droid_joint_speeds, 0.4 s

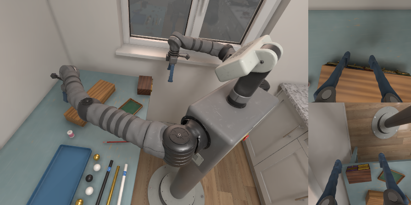R joints 85 42 -77 101 -136 125 144, 529 -200 1003, 0 0 -100, -78 63 0, 124. L joints 84 31 -90 39 -125 75 22, 791 432 914, 37 16 -92, 51 -86 6, 64. Camera -80 472 1678, 50 -45 -74, -61 -79 7

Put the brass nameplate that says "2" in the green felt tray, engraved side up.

[0.00, 0.00, 0.00, 0.00, 0.00, 0.00, 0.00, 0.00, 0.00, 0.00, -0.01, 0.00, -0.01, 0.01, -0.01, 0.48]
